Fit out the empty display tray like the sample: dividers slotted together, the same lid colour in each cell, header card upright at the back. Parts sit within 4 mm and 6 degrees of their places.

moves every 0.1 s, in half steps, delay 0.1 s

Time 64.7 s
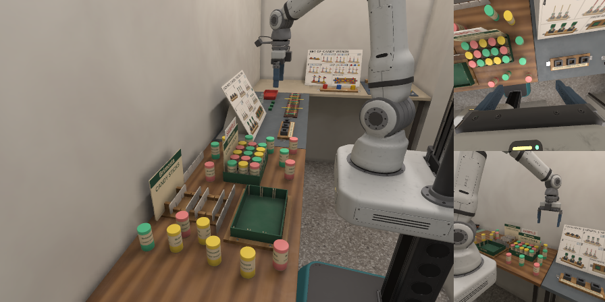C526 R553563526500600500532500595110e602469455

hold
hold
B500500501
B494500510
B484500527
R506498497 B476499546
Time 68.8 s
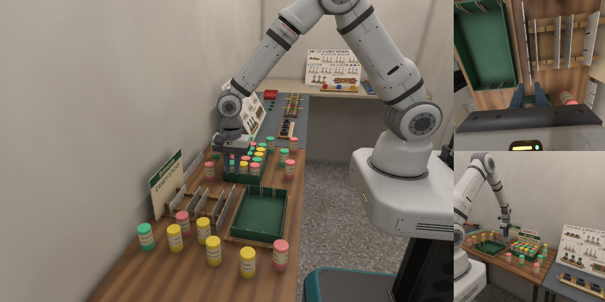C526 R503614437500600500404500528020e567488433

hold
hold
hold
R500500500
R498510490501500504500
R494528475501500506500
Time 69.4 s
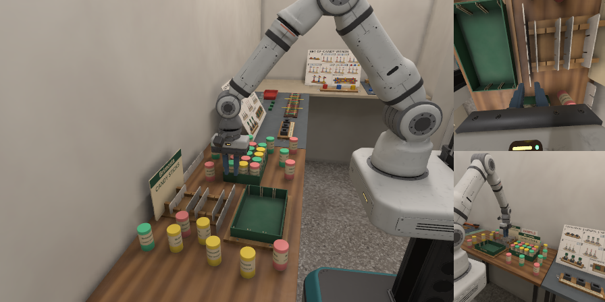C526 R502614437500600500404500528020e566489433

R492542463501500508500
R490544459503500510500
R492544461503500510500
R492544459502500510500
R493536469501498508500
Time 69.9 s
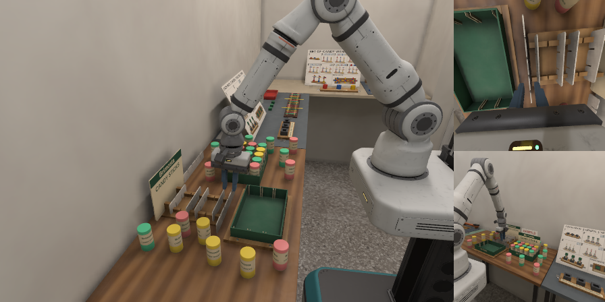C526 R500624428493600502404493528020e562493428

R496520486
R500516498
R498520500
R496522501
R498518500
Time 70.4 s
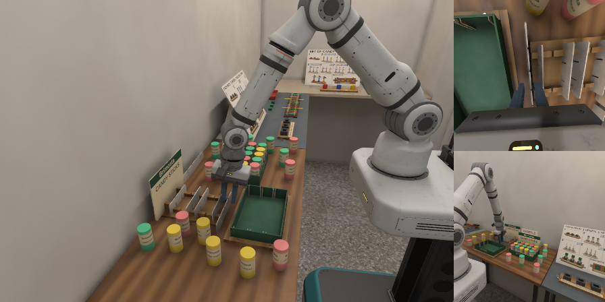C526 R499631424490599503404489527020e558497425

R500510502
hold
hold
R500500500500500500480
hold
hold
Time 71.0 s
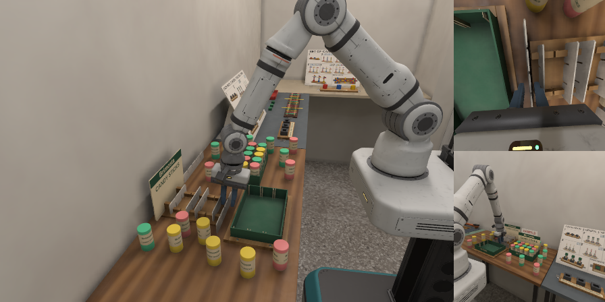C526 R499634424490599503404489527020e556499425

hold
hold
hold
R502496500
R502478498
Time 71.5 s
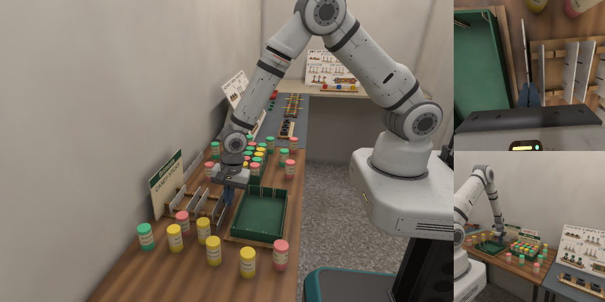C526 R499634424490599503404489527001e556499425

R506456497
R523436490497500496500
R545428479495500495500
R570452467495500491500
R583482461492498489500
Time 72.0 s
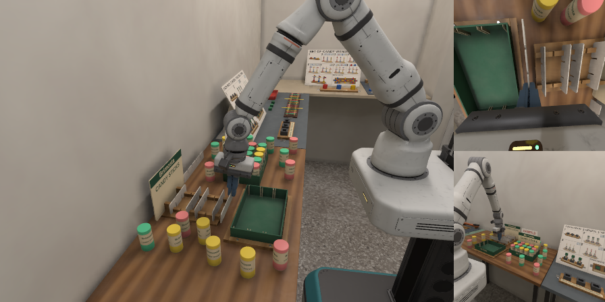C526 R504622422491600501404491527001e565490425

R572500467493498491500
R553504476495500493500
R528504488
R509502495
hold
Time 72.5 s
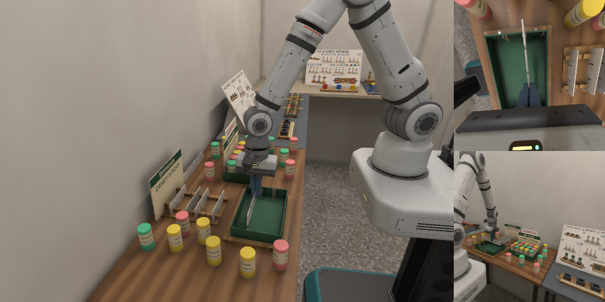C526 R520620414498600496404499527001e573485423

hold
R505502509
R508504515
R506506511
R501508504
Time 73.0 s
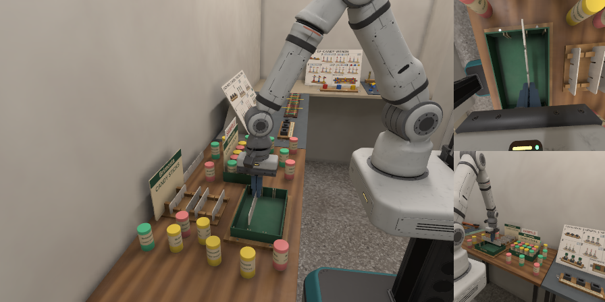C526 R521620416498600496404500527001e573484423

R500510500
R500512500
R500510502
R501508504502500498500
R500512502504502497500
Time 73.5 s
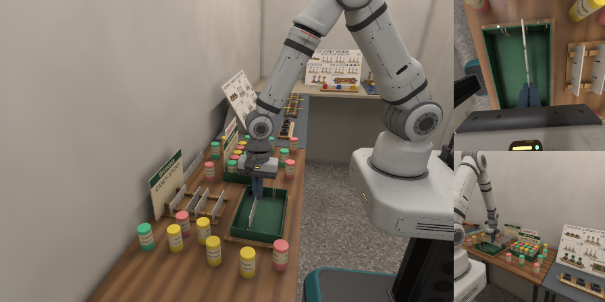C526 R521623416498600496404500527001e571486424

R500520500506500499500
R502530498504500499500
R502538498
R500532498500500500500
R500524498
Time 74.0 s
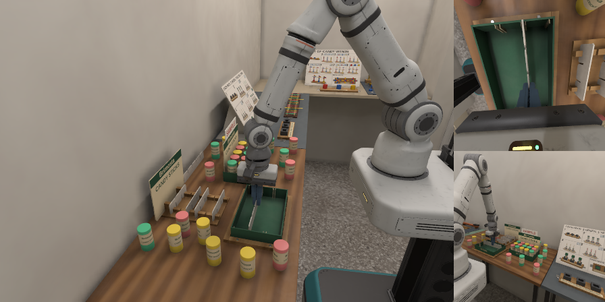C526 R521629416500600500404500527001e566490422

R500514500
R500504500
hold
hold
R500500500500500500519
hold
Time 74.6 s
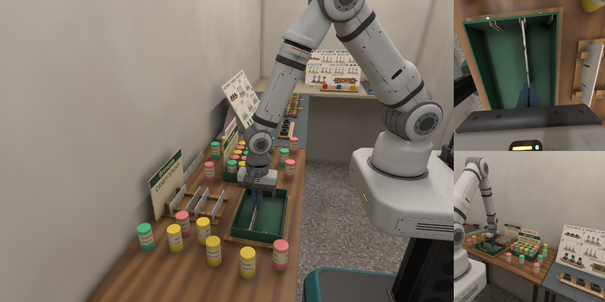C526 R521633416500600500404500527001e563492421

hold
hold
hold
hold
R500488500
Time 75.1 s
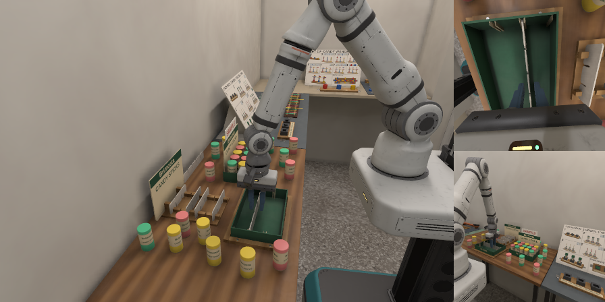C526 R521633416500600500404500527020e563492421

R500468500
R499444504
R493424509500500502500
R474428526503500506500
R445452551503500510500
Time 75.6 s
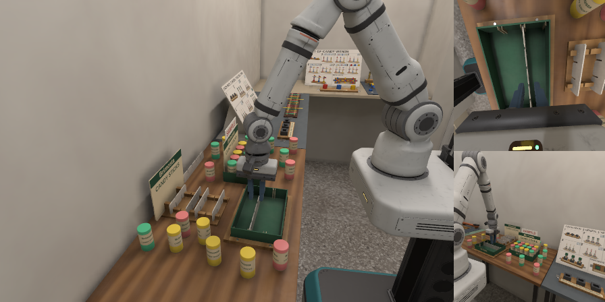C526 R520622417499600500404499527020e571485423

R424476570504500514500
R419488579504500516500
R421492579505500517500
R421494579505500517500
R417494579505500517500
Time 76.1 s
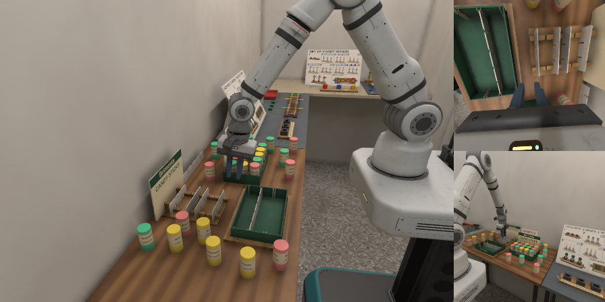C526 R500614437485599504405485527020e569487433

R419494579507502517500
R419492577507502517500
R419492577505500517500
R423500577505500517500
R428510572505500517500
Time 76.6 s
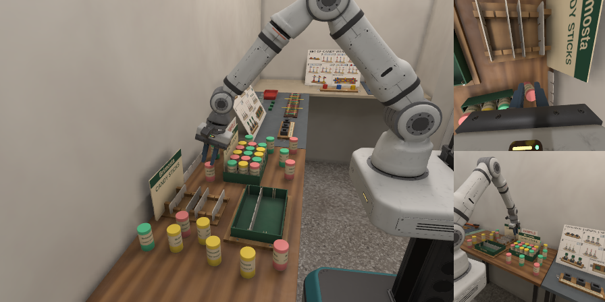C526 R480612457472596508408471526020e563493441

R442522555504500514500
R463532534503500508500
R480530517503500506500
hold
hold
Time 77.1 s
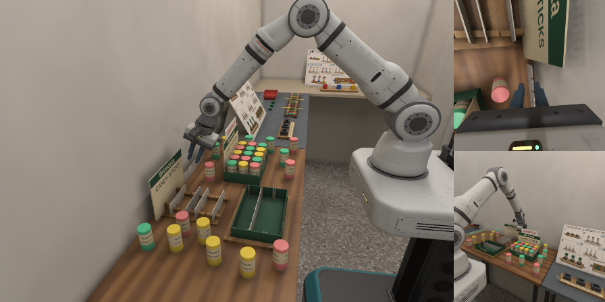C526 R466618470462592511411461525020e555502447

R502500500
hold
R494514501500500502496
R483536505501502506500
R475550506
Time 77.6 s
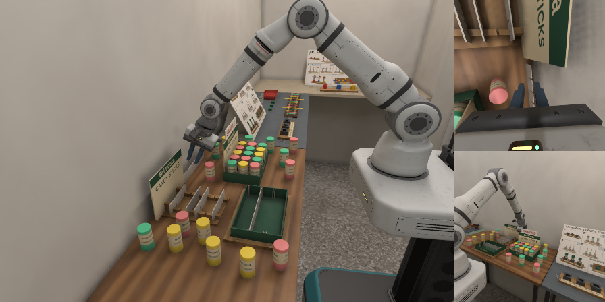C526 R466619470462592511412460525020e555502447

R477548506500500502500
R483538505
R486530504
R490522503
R494516503
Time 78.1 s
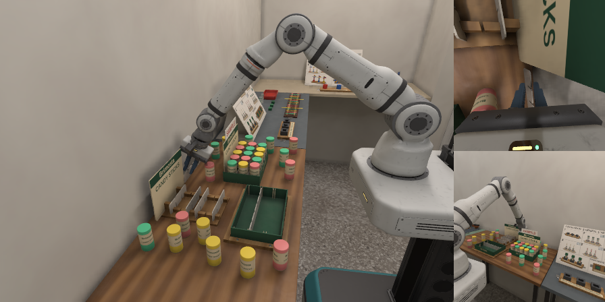C526 R460631471460591511413458525016e547513449

R496508501
R498502500
hold
R502500500500500500484
hold
